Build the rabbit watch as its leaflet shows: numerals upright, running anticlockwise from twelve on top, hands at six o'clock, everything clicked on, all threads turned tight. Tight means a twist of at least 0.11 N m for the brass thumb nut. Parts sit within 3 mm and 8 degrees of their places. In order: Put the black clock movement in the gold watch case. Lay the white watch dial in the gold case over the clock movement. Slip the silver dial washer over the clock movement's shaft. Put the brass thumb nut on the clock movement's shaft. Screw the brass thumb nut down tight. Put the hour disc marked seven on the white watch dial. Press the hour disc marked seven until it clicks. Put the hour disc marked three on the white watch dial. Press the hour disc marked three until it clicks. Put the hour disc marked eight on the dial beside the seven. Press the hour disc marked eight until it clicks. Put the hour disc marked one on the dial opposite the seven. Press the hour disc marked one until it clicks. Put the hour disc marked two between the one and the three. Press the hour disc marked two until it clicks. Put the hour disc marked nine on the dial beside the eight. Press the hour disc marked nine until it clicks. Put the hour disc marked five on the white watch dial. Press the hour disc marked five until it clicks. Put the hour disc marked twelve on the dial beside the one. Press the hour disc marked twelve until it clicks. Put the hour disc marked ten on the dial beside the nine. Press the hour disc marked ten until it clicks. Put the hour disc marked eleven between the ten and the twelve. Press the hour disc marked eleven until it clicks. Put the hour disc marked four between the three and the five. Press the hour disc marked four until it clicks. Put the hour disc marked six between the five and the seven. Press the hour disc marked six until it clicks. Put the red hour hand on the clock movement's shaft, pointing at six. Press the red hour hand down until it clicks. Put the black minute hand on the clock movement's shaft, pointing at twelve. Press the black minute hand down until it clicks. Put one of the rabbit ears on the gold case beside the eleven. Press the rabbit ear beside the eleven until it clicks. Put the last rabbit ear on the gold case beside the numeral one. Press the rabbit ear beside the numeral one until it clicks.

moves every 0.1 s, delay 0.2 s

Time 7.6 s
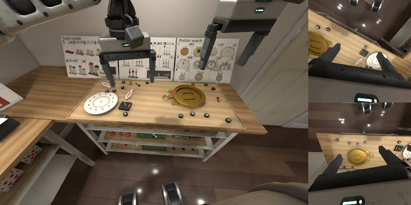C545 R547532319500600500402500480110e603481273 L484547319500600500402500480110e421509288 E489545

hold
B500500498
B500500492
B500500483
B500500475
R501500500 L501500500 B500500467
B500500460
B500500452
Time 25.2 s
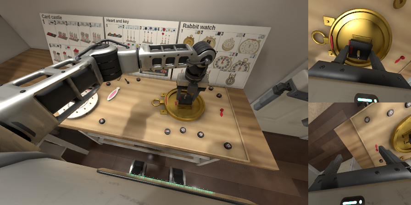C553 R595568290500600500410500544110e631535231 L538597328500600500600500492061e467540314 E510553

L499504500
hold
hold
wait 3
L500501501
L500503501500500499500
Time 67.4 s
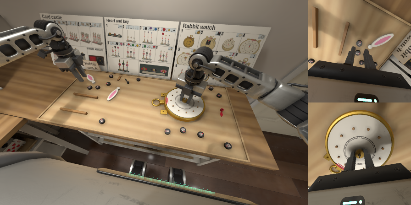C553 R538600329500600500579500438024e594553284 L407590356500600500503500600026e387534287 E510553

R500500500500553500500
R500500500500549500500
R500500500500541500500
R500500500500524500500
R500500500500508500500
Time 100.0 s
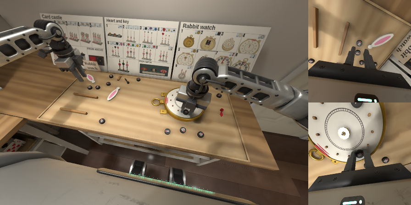C553 R537600312500600500591500459024e601552280 L407590356500600500503500600026e387534287 E510553

R500499501
hold
R500498500
R500496500
R500491500
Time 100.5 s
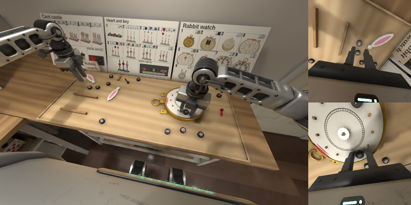C553 R537601312500600499591500459035e601552280 L407590356500600500503500600026e387534287 E510553

R505491497
R513495492
R514501492
R507505496
R501508499500500500500
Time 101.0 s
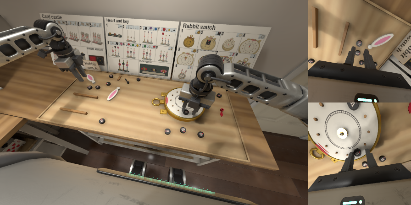C553 R540597310500600500591500459035e604550278 L407590356500600500503500600026e387534287 E510553

R500510500
R500513500
hold
hold
R501503499
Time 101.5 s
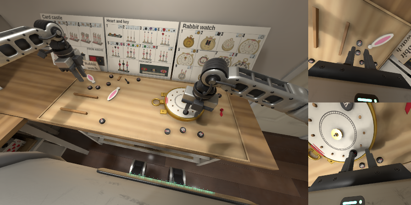C553 R541599310499600501591501459034e606551277 L407590357500600500503500600026e387534287 E510553

R499495496499498499500
R489492482499490499500
R479493467500481499500
R478502463500479499500
R481509468500481500500
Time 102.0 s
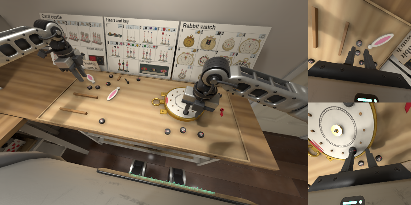C553 R539597306499600500594501465035e605550277 L407590356500600500503500600026e387534287 E510553

R489510481500489500500
R497510494
R500507500
R500504500
hold
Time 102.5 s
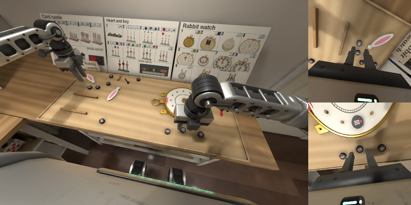C553 R532600293500600500600500491035e602554278 L407590356500600500503500600026e387534287 E510553

hold
hold
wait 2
R500504501
R501508501
R501511501
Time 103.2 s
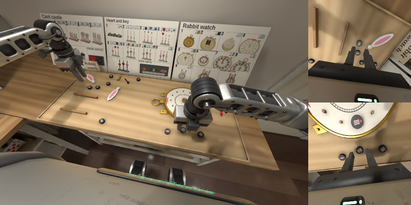C553 R532602293500600500600500490035e602554278 L407590356500600500503500600026e387534287 E510553

R500512500
R500508500
hold
hold
R500500500500499500465
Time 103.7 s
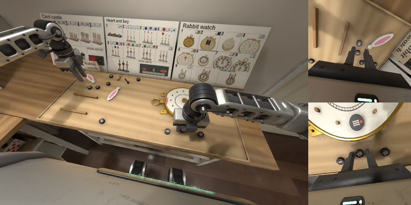C553 R532606293500600500600500490035e602556277 L407590356500600500503500600026e387534287 E510553

hold
hold
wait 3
R500495500
R500489501500499500500
R503479511500493500500
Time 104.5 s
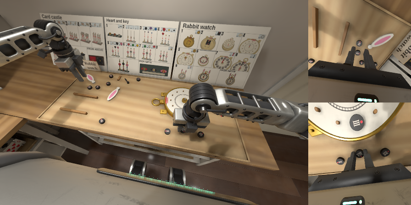C553 R532606293500600500600500491024e602556277 L407590356500600500503500600026e387534287 E510553

R507472523500484500500
R513474537499473500500
R517480549500465500500
R518487556500461500500
R518492557500459500500
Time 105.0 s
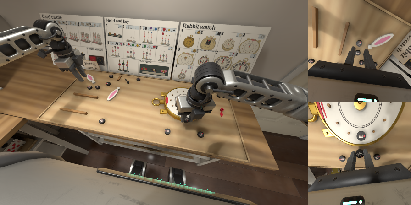C553 R535595303500600500599500515024e603549280 L407590356500600500503500600026e387534287 E510553

R518497556501459500500
R518501553501461500500
R515507544501467500500
R511512533501475500500
R506513518501486500500
